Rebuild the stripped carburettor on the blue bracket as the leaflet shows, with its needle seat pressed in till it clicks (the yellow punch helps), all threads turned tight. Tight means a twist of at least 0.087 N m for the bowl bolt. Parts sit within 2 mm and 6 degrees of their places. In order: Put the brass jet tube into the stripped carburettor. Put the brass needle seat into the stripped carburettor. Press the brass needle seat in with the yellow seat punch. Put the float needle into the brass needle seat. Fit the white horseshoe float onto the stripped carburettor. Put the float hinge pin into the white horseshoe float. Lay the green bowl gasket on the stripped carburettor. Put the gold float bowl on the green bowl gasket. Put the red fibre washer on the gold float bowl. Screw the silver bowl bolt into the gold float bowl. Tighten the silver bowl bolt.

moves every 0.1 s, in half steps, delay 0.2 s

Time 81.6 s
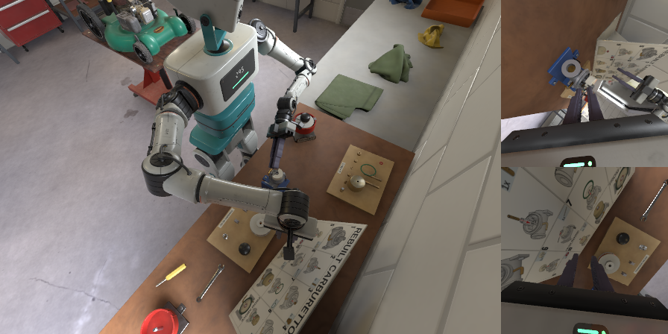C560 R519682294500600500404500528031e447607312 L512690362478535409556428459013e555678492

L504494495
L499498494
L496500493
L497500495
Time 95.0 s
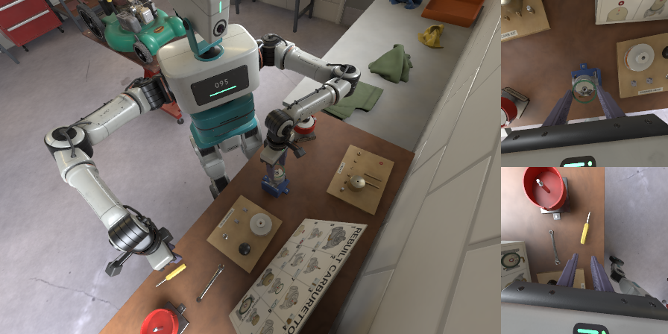C560 R432682281500600500433500574031e380607334 L515686357500600500441500419061e570627406

hold
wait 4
L501502497
L501510497
L500520500
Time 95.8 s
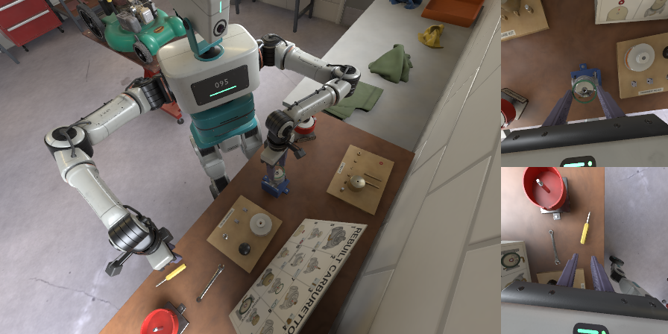C560 R432682281500600500433500574031e380607334 L515687357500600500441500419061e570628407

L500526500
L500526500
L502522499
L502518499
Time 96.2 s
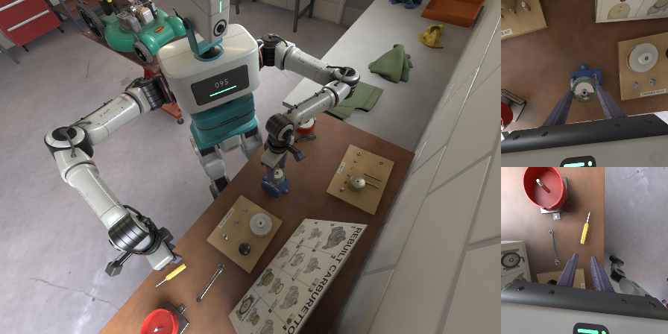C560 R432682281500600500433500574031e380607334 L515691356500600500441500419061e570630407

L502516499
L502512499
L500506500
hold
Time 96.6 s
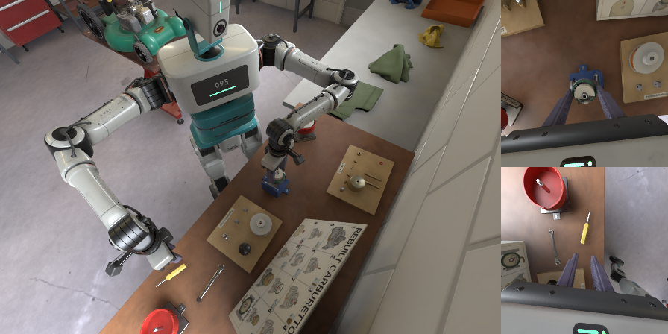C560 R432682281500600500433500574031e380607334 L515695356500600500441500419061e570632407

hold
L500502500500500500507
hold
hold
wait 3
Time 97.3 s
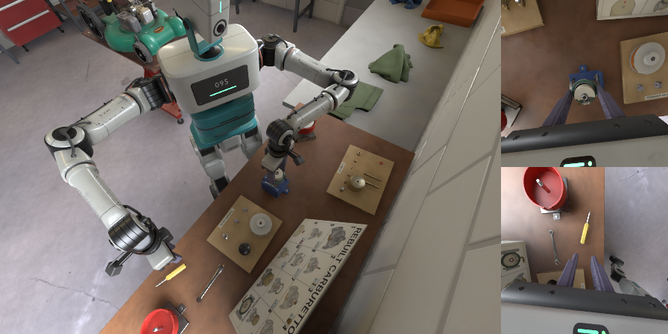C560 R432682281500600500433500574031e380607334 L515696356500600500441500419067e571632407

L500496500
L500490500
L502490499500500500497
hold
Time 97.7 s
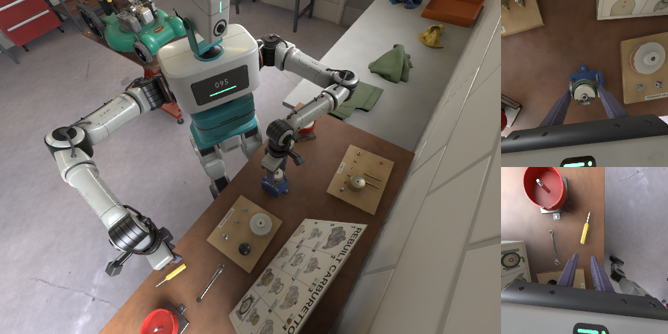C560 R432682281500600500433500574031e380607334 L515695356500600500441500419068e571632407

L500498500
hold
L499500498500500500497
L499500498500500500497
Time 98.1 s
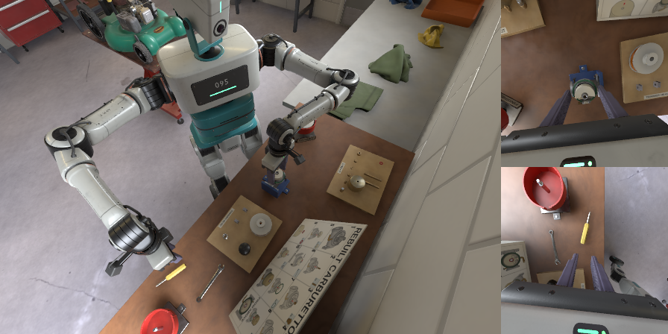C560 R432682281500600500433500574031e380607334 L515694356500600500441500419065e571632407

L500500500
L500500500500500500497
hold
L500500500500500500497
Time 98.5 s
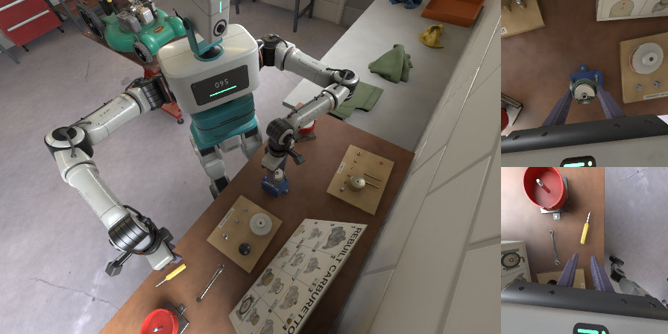C560 R432682281500600500433500574031e380607334 L515694356500600500441500419059e570632407

L500502500
L500508500
L500514500
L500516500
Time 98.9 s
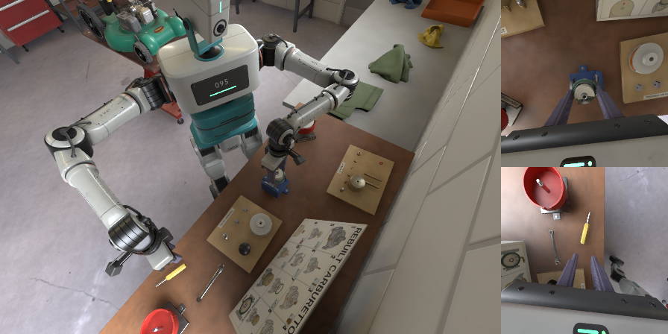C560 R432682281500600500433500574031e380607334 L515695356500600500441500419056e570632407

L501520502
L501522502e500500500
L501522502e500502500
hold
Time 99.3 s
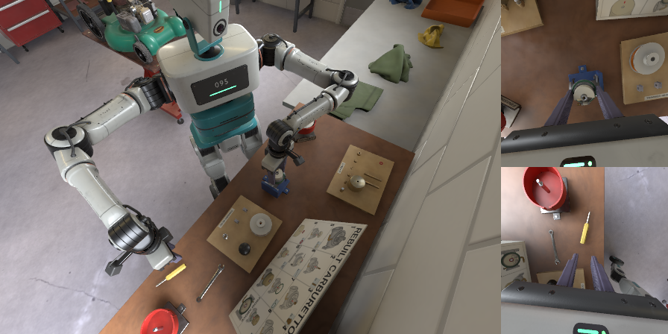C560 R432682281500600500433500574031e380607334 L515696356500600499441499419056e570633407

hold
hold
L501504502
L501484502
L503458501
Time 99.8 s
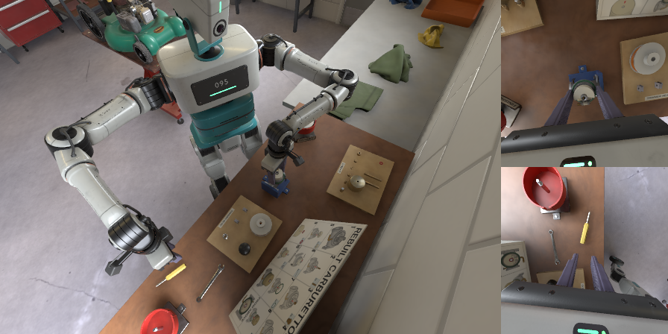C560 R431682281500600500433500574031e380608334 L515696356500600500441500419056e570632407

L509442500500500500517
L540450498
L573468495
L596486494
